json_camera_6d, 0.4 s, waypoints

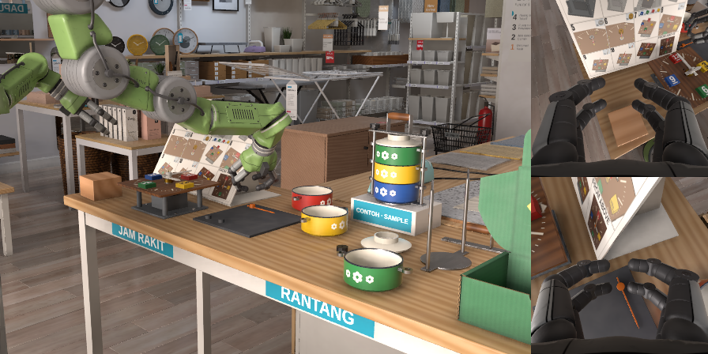R -44 23 1732, -24 64 73, 92 -7 38, 22, tips 18 -19 131, 18 19 131, -18 19 131, -18 -19 131. L -462 -153 1862, 72 57 39, 34 20 -92, 40, tips 18 28 146, 18 -28 146, -18 -28 146, -18 28 146. Base. Camera 462, 0 -98 -22
{"right": {"position": [-0.044, 0.023, 1.732], "rotation": [-0.294, -0.763, 0.576, 0.924, -0.073, 0.375], "gripper": 0.022, "thumb": [0.018, -0.019, 0.131], "index": [0.018, 0.019, 0.131], "middle": [-0.018, 0.019, 0.131], "ring": [-0.018, -0.019, 0.131]}, "left": {"position": [-0.462, -0.153, 1.862], "rotation": [0.605, -0.794, 0.051, 0.341, 0.201, -0.918], "gripper": 0.040, "thumb": [0.018, 0.028, 0.146], "index": [0.018, -0.028, 0.146], "middle": [-0.018, -0.028, 0.146], "ring": [-0.018, 0.028, 0.146]}, "base": [0.000, 0.000, 0.000]}

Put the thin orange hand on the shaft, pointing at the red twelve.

{"right": {"position": [-0.042, 0.068, 1.741], "rotation": [-0.287, -0.763, 0.579, 0.927, -0.070, 0.368], "gripper": 0.021, "thumb": [0.018, -0.019, 0.131], "index": [0.018, 0.019, 0.131], "middle": [-0.018, 0.019, 0.131], "ring": [-0.018, -0.019, 0.131]}, "left": {"position": [-0.462, -0.153, 1.862], "rotation": [0.604, -0.795, 0.051, 0.341, 0.201, -0.918], "gripper": 0.040, "thumb": [0.019, 0.028, 0.146], "index": [0.018, -0.028, 0.146], "middle": [-0.018, -0.028, 0.146], "ring": [-0.018, 0.028, 0.146]}, "base": [0.000, 0.000, 0.000]}
